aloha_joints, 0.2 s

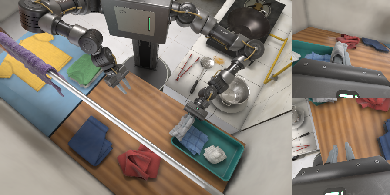R joints 120 14 -106 112 -45 5 -50, 500 39 948, 23 47 -85, 90 -44 0, 24. L joints 57 75 -79 115 11 -14 -105, 613 361 893, 90 -41 -14, -42 -91 0, 2. Torso joints 577. Base. Camera 841 224 1751, -37 -9 -93, -22 98 -1
[0.994, 1.314, -1.374, 2.011, 0.195, -0.243, -1.829, 0.02, 2.099, 0.246, -1.848, 1.950, -0.791, 0.080, -0.869, 0.22, 0.577, 0.000, 0.000, 0.000]

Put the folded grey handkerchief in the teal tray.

[0.996, 1.318, -1.368, 1.965, 0.181, -0.218, -1.814, 0.00, 2.099, 0.246, -1.848, 1.950, -0.791, 0.080, -0.869, 0.22, 0.577, 0.000, 0.000, 0.000]
